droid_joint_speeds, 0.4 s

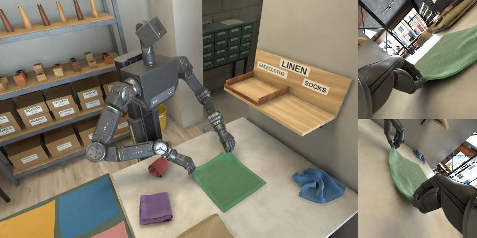R joints 5 53 -41 126 13 -45 38, 423 -155 48, 22 11 -97, 87 42 24, 1, tips 13 37 101, 17 49 104, 3 51 104, -11 49 102, -23 50 92. L joints 12 31 -39 111 5 -43 29, 505 78 48, 36 -17 -92, -83 39 -40, 2, tips 14 -35 103, 18 -50 105, 3 -50 104, -11 -46 102, -23 -47 92. Torso joints 716. Base. Camera 921 -705 907, -57 58 -58, 75 66 -8

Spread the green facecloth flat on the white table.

[-0.23, 0.00, 0.00, 0.08, -0.20, -0.09, 0.10, 1.00, 0.000, 0.000, 0.000, 0.000, 0.000, 0.000, 0.000, 0.000, 0.000, 0.000, 0.000, 0.000, 0.000, 0.000, 0.000, 0.06, 0.20, -0.19, 0.06, 0.34, -0.03, -0.18, 1.00, 0.000, 0.000, 0.000, 0.000, 0.000, 0.000, 0.000, 0.000, 0.000, 0.000, 0.000, 0.000, 0.000, 0.000, 0.000, 0.000, 0.000, 0.000, 0.000]
